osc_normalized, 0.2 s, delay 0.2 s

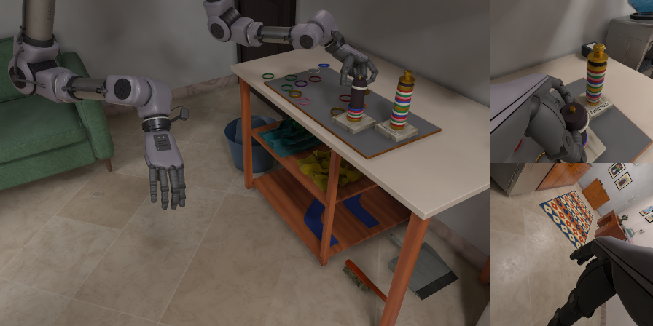R 299 -288 766, -8 -23 -97, 89 -46 3, 96, tips 15 -12 123, 26 105 124, 5 106 125, -16 106 122, -40 102 103. L 521 355 806, 33 -36 -87, -66 -75 5, 27, tips 16 -17 108, 23 -73 109, 5 -44 67, -12 -41 60, -27 -39 54. Base. Camera 855 -779 1363, -45 66 -59, 84 54 -4

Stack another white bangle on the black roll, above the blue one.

[0.000, 0.000, 0.000, 0.000, 0.000, 0.000, -1.00, 0.000, 0.000, 0.000, 0.000, 0.000, 0.000, 0.000, 0.000, 0.000, 0.000, 0.000, 0.000, 0.000, 0.000, 0.000, 0.001, -0.001, -0.112, -0.069, -0.059, 0.011, 0.77, -0.002, -0.012, 0.004, 0.000, 0.000, 0.000, 0.000, 0.000, 0.000, 0.000, 0.000, 0.000, 0.000, 0.000, 0.000, 0.000, 0.000, 0.000]
